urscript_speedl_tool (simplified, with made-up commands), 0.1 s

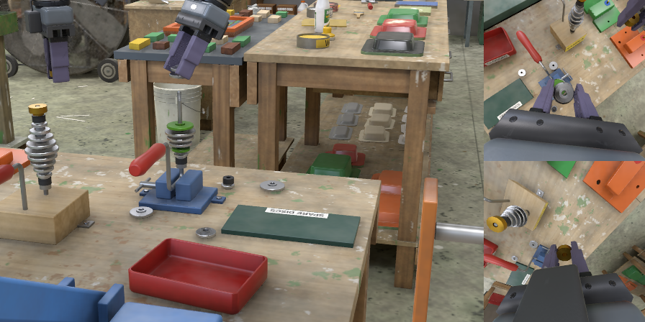R -333 281 1289, 0 100 0, -47 0 88, 27. L -113 268 1273, -44 86 -25, -50 0 86, 40. Base. Camera 513, 0 33 94, 100 0 0

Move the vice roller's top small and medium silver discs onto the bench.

right: speedl(in_tool([0.000, 0.000, 0.000, 0.00, 0.00, 0.00]), a=5)
right: rq_move(255)
left: speedl(in_tool([-0.071, 0.069, -0.011, 0.00, 0.00, 0.00]), a=5)
left: rq_move(175)
set_base([0.000, 0.000, 0.00])
